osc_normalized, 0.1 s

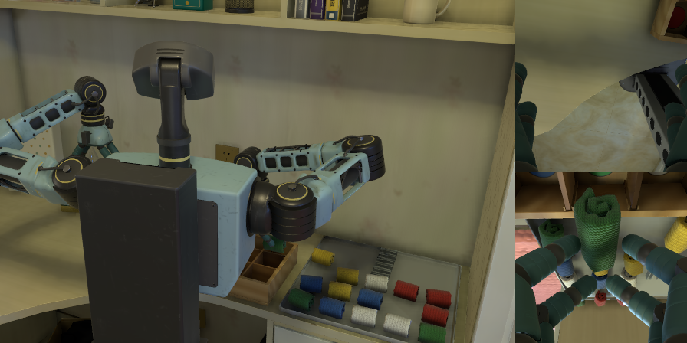R 366 -156 142, -6 -43 -90, 99 -15 0, 31, tips 19 -23 131, 19 24 131, -19 11 128, -19 -11 128. L 311 343 289, 0 0 -100, 0 -100 0, 112, tips 19 66 131, 19 -66 131, -19 -66 131, -19 66 131. Base. Camera -824 -389 808, 90 23 -37, 26 -97 3

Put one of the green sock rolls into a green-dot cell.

[0.004, 0.008, -0.021, -0.001, 0.005, 0.004, 0.71, 0.000, -0.007, 0.000, 0.000, 0.008, 0.003, 0.000, 0.008, 0.004, 0.000, -0.007, 0.004, 0.000, 0.000, 0.000, 0.000, 0.000, 0.000, -1.00, 0.000, 0.000, 0.000, 0.000, 0.000, 0.000, 0.000, 0.000, 0.000, 0.000, 0.000, 0.000, 0.000, 0.000, 0.000]
